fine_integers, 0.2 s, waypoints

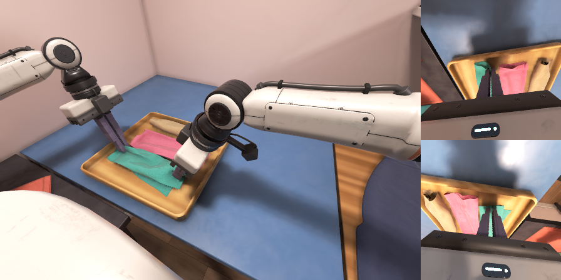R 337 261 34, -5 46 -88, -99 -12 0, 9. L 320 468 33, 3 -24 -97, 99 12 0, 4. Base. Head 32 42. Camera 141 44 398, 63 39 -67, 53 -85 0
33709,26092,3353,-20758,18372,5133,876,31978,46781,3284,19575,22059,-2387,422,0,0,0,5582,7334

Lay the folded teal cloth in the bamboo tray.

33198,25982,3348,-20871,18467,5055,683,31535,46668,3243,19570,22055,-2375,164,-2,2,-4,5609,7332
